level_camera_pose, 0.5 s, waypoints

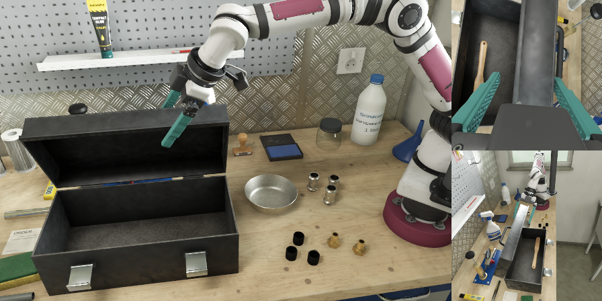R -122 361 632, -53 83 20, -12 -30 94, 80. Camera 670, -1 56 83, 100 1 0
R469590408447583520488470594080

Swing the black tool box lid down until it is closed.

R472601390443568547490438578080
